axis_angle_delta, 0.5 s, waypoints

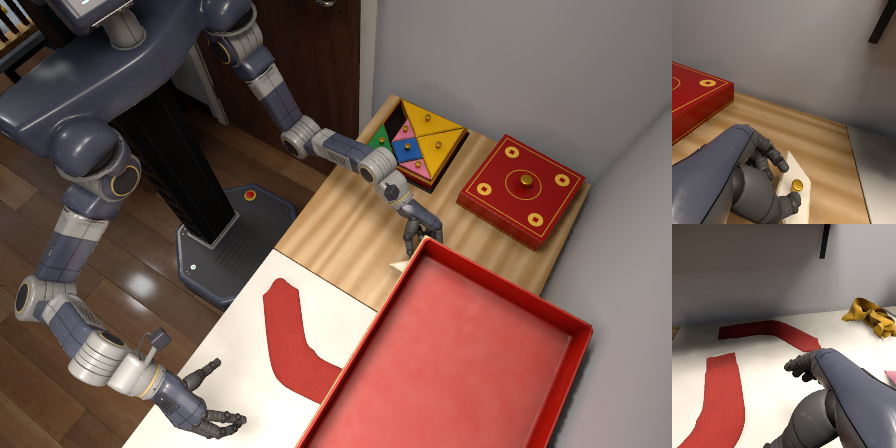R 500 -421 930, 28 50 -82, 87 -50 0, 96, tips 15 -12 123, 21 106 124, 4 106 125, -13 107 122, -28 104 102. L 686 46 849, 36 -65 -67, -88 -48 0, 14, tips 15 -26 124, 15 -67 125, 6 -43 74, -10 -40 66, -22 -39 59. Base. Camera 744 -362 1806, -26 35 -90, 85 53 -4

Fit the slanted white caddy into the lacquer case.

right position: 0.0 0.0 0.0; rotation: -0.54 -0.84 -0.03 0.1
left position: 0.8 -1.6 -2.3; rotation: 0.56 -0.75 0.34 0.1; gripper: 1.4; thumb: 0.0 0.0 0.0; index: 0.0 0.0 0.0; middle: 0.0 0.0 0.0; ring: 0.0 0.0 0.0; little: 0.0 0.0 0.0
base: 0.0 0.0 0.0
